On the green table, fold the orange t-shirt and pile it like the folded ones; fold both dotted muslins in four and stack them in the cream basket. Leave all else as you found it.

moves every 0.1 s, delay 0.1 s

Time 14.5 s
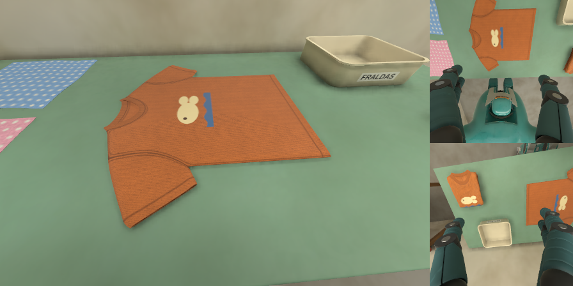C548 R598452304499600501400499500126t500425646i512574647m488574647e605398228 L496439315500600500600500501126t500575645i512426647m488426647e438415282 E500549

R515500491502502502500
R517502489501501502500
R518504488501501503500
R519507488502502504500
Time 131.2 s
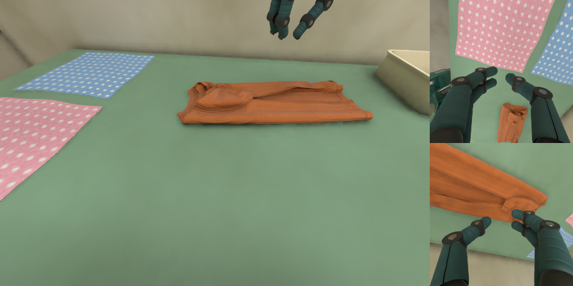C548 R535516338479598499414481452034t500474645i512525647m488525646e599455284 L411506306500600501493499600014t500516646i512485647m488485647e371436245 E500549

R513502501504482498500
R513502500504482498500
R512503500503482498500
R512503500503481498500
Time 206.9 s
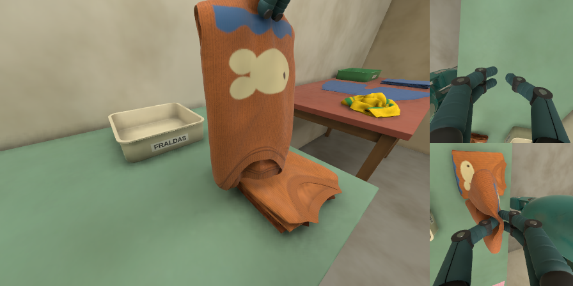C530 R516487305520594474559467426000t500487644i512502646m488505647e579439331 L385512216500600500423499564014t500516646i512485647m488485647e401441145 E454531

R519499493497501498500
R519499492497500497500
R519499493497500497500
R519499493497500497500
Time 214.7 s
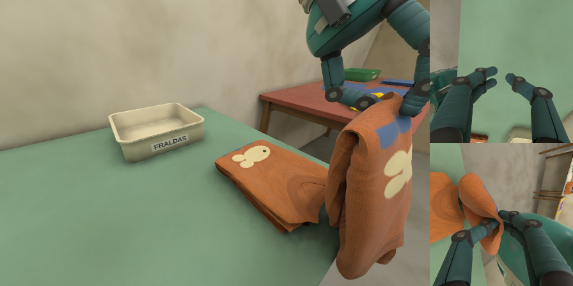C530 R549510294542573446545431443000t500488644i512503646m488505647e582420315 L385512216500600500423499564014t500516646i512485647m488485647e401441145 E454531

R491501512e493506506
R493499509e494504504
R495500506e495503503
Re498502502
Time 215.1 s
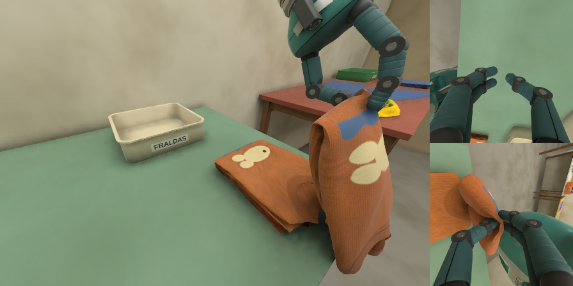C530 R546510299542573446545431443000t500488644i512503646m488505647e579422318 L385512216500600500423499564014t500516646i512485647m488485647e401442145 E454531

hold
hold
hold
R500500501
hold
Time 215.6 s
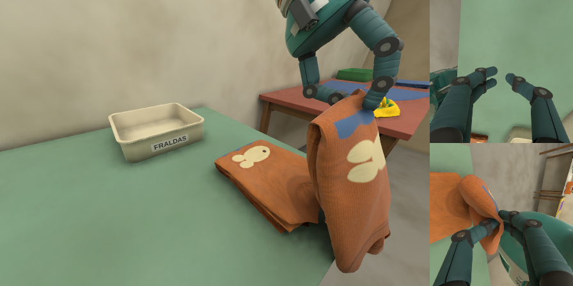C530 R545510299542573446545431443000t500488644i512503646m488505647e579422318 L385512216500600500423499564014t500516646i512485647m488485647e401442145 E454531

R500500500500500499500
hold
Re507508505
Re514516508
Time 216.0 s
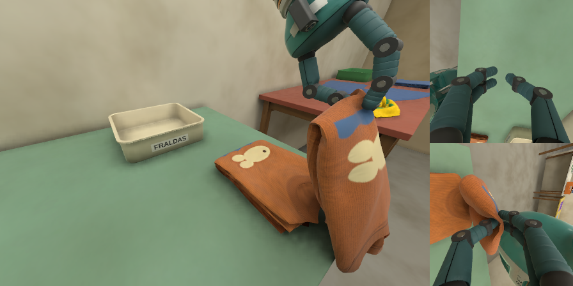C530 R545510299543572446544431443000t500488644i512503646m488505647e578422318 L385512216500600500423499564014t500516646i512485647m488485647e401442145 E454531

Re514518508
Re513517506 Le500502499
Re511516504
Re508514504
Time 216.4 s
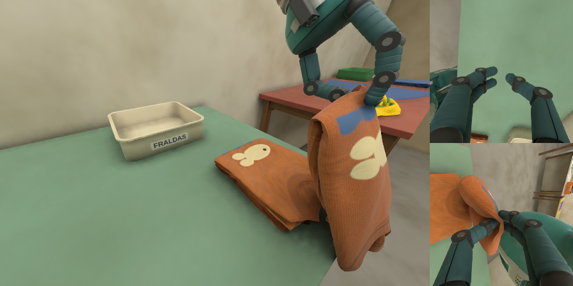C530 R546509299543572446544431443000t500488644i512503646m488505647e584428321 L385511216500600500423499564014t500516646i512485647m488485647e401441144 E454531

Re506511503
Re505514504
R499499500
Re503505501
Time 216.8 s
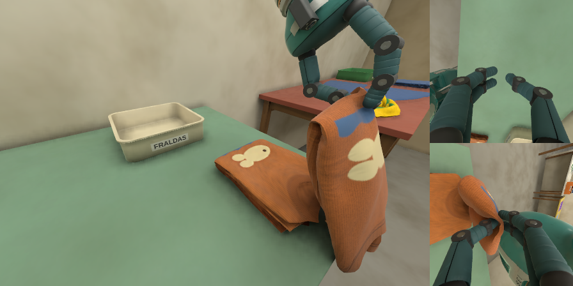C530 R546510299542572446544431443000t500488644i512503646m488505647e587435323 L385512216500600500423499564014t500516646i512485647m488485647e401442144 E454531

hold
hold
hold
hold
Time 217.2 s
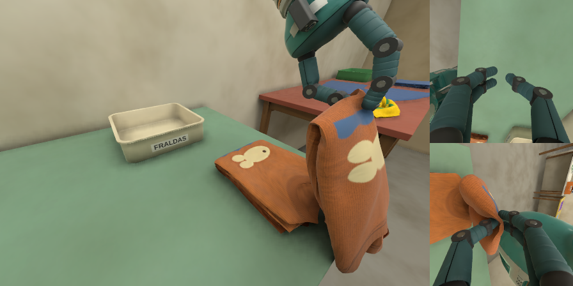C530 R546510299542573446544431442000t500488644i512503646m488505647e588437323 L385512216500600500423499564014t500516646i512485647m488485647e401442145 E454531

hold
hold
hold
hold
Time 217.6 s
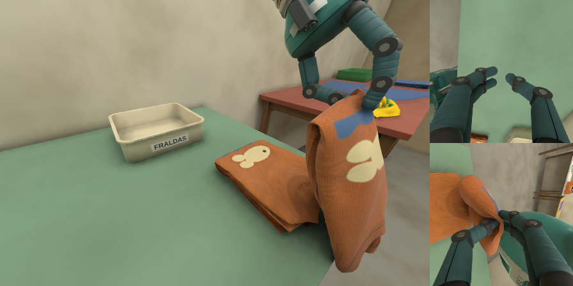C530 R546510299542572446544431442000t500488644i512503646m488505647e588436323 L385512216500600500423499564014t500516646i512485647m488485647e401442145 E454531

hold
hold
hold
hold
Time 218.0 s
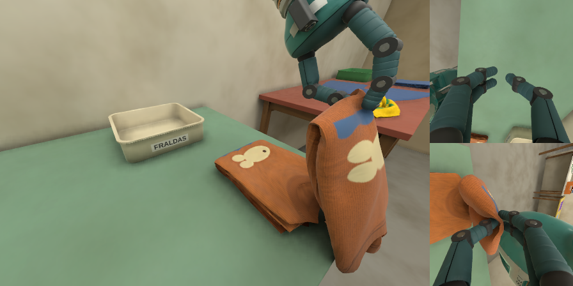C530 R546510299542572446544431442000t500488644i512503646m488505647e588436323 L385512216500600500423499564014t500516646i512485647m488485647e401442144 E454531

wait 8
R501500499 B500500501
R503500499 B500500504
R504500499500501500500 B500500507
R506500498500502500500 B500500509
R508500498500503500500 B500500511
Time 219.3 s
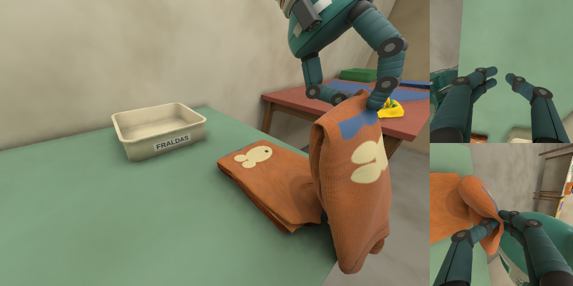C530 R547510298542572445543431442000t500488644i512503646m488505647e589437322 L385512216500600500423499564014t500516646i512485647m488485647e401442145 E454531

R509500498500503500500 B500500514
R510500497500503500500 B500500517
R511500496500504500500 B500500518
R512499495500504500500 B500500519
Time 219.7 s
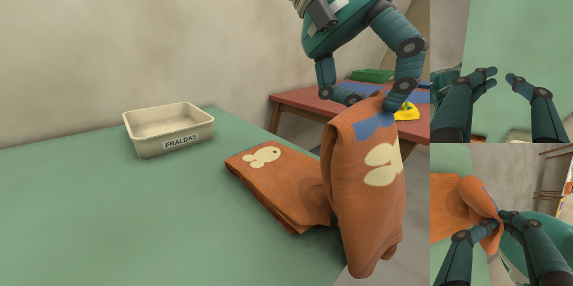C530 R552510297539572443540431440000t500488644i512503646m488505647e597439320 L385512216500600500423499564014t500516646i512485647m488485647e401442144 E454531

R513499495500504500500 B500500521
R513500495500504500500 B500500522
R514500495499505500500 B500500523
R514500494500505500500 B500500523
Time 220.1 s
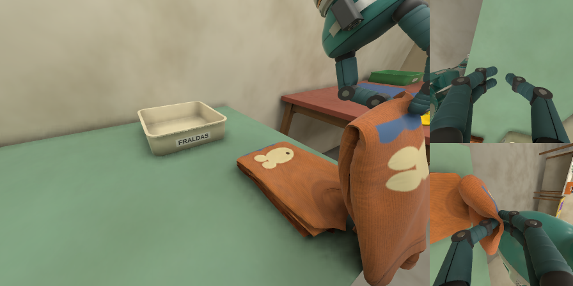C530 R557510295535572440536431437000t500488644i512503646m488505647e606442316 L385512216500600500423499564014t500516646i512485647m488485647e401442144 E454531

R514500494500504500500 B500500523
R513500494500504500500 B500500523
R513500494500505500500 B500500522
R512499494500504500500 B500500521
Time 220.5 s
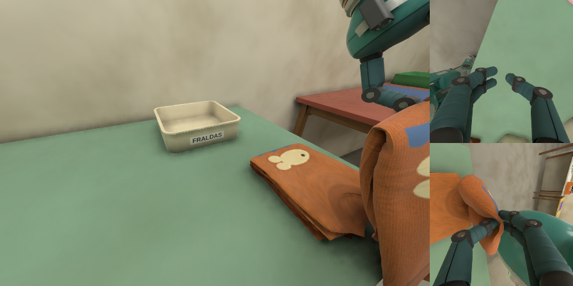C530 R563510292530573438532431435000t500488644i512503646m488505647e615446311 L385512216500600500423499564014t500516646i512485647m488485647e401442144 E454531

R511499493500504500500 B500500520
R510500494500504500500 B500500519
R510500495500503500500 B500500517
R509500495500503500500 B500500515
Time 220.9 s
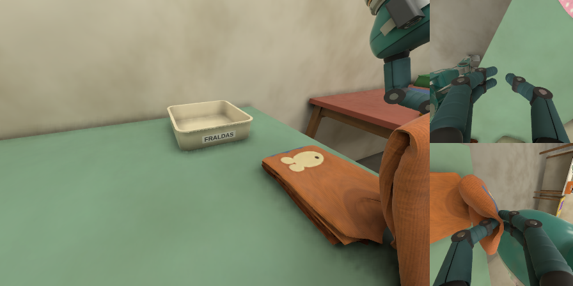C530 R568510289527573437528431433000t500488644i512503646m488505647e622450306 L385512216500600500423499564014t500516646i512485647m488485647e401442144 E454531

R507500496 B500500513
R505500497500502500500 B500500510
R504500497 B500500508
B500500505
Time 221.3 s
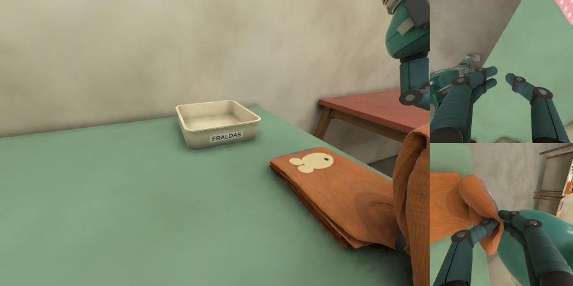C530 R570510288524573436526431432000t500488644i512503646m488505647e625452302 L385512216500600500423499564014t500516646i512485647m488485647e401442145 E454531

R501500499
hold
hold
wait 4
R499501502
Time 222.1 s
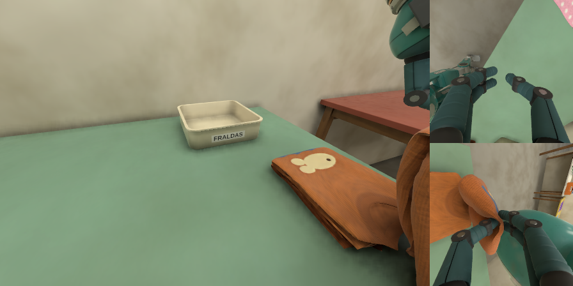C530 R571510287525573436526431432000t500488644i512503646m488505647e625452302 L385512216500600500423499564014t500516646i512485647m488485647e401442144 E454531

R498502505e499503503
R497504508e495503506
R497505510e494501507
R496507512499500500500e492501509
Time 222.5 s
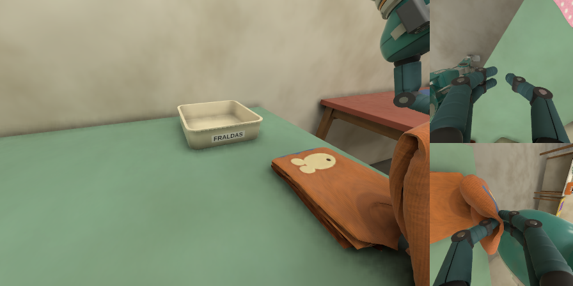C530 R569512290525573436526431432000t500488644i512503646m488505647e624453304 L385513216500600500423500564014t500516646i512485647m488485647e401442145 E454531

R495508514e489501511
R494509514499500499500e488496512
R494508514
R494509514
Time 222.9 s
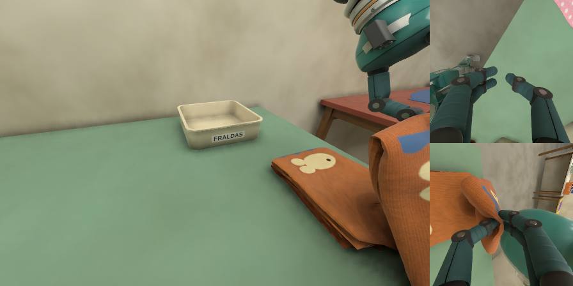C530 R567515296525571435526430433000t500488644i512503646m488505647e620452308 L385513216500600500423499564014t500516646i512485647m488485647e401442144 E454531

R495509515500500500500
R495509515
R494509514500500500500
R494510514499500500500
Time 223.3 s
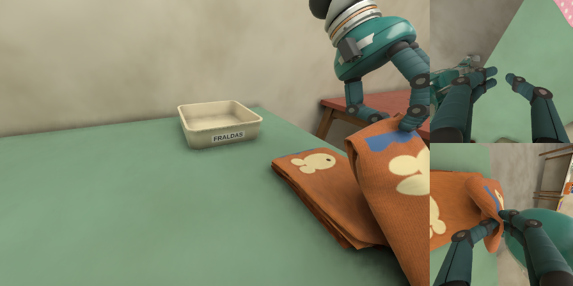C530 R565519302525571434526430434000t500488644i512503646m488505647e613448313 L385513216500600500423499564014t500516646i512485647m488485647e401442144 E454531

R495510514
R495510514
R495510514500500499500
R495510514
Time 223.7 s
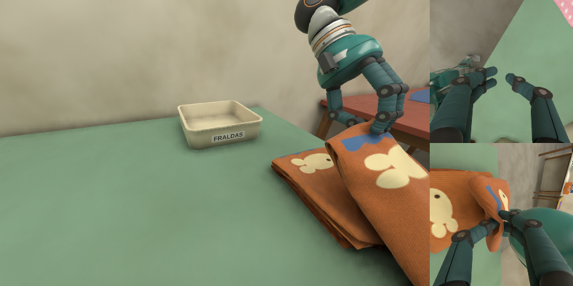C530 R562524309526570433525428435000t500488644i512503646m488505647e601441319 L385512216500600500423499564014t500516646i512485647m488485647e401442145 E454531

R495510513499500500500e471489510
R495510513e469488509
R495510514
R495511514
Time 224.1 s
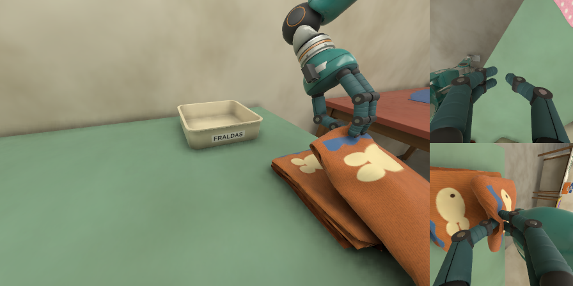C530 R560528315526569432525428436000t500488644i512503646m488505647e588436323 L385512216500600500423500564014t500516646i512485647m488485647e401442145 E454531

R495511513500500500500
R495511513
R495511512
R495510511500500500500
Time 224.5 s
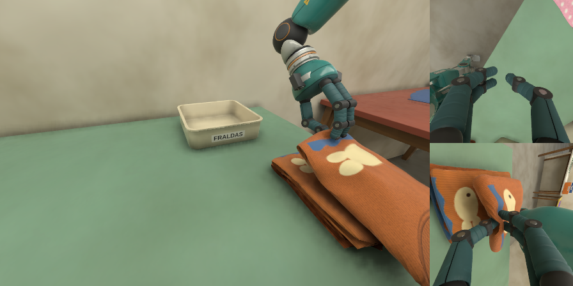C530 R558533320526569432525427436000t500488644i512503646m488505647e579438326 L385512216500600500423499564014t500516646i512485647m488485647e401442144 E454531

R496508509
R498506507
R499504505500500500500
R499502503
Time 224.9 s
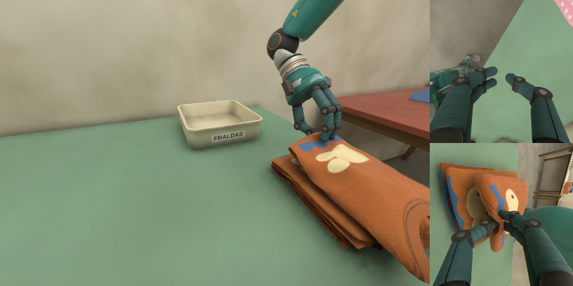C530 R557536323526568432525427436000t500488644i512503646m488505647e574440327 L385512216500600500423499564014t500516646i512485647m488485647e401442144 E454531

hold
R500500500
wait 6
R500500500499500500500
hold
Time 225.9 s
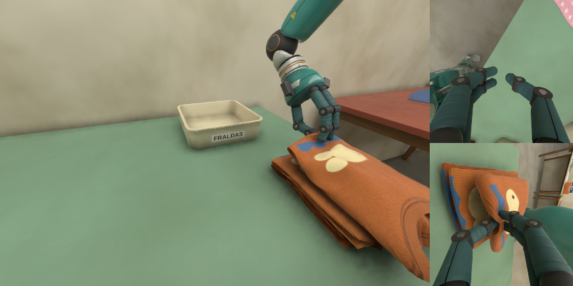C530 R557536324526568432525427436000t500488644i512503646m488505647e574440327 L385512216500600500423499564014t500516646i512485647m488485647e401442144 E454531

hold
R499502503502500500500
R498503505503500501500
R497504508504500502500
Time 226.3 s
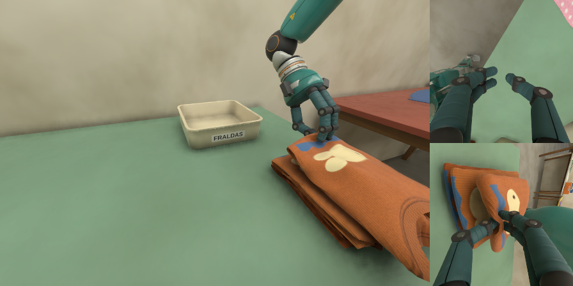C530 R556537325526569433525428435000t500488644i512503646m488505647e574440327 L385512216500600500423499564014t500516646i512485647m488485647e401442144 E454531

R496506510505500502500
R496507511506500502500
R496506511506500502500
R496506511506500502500
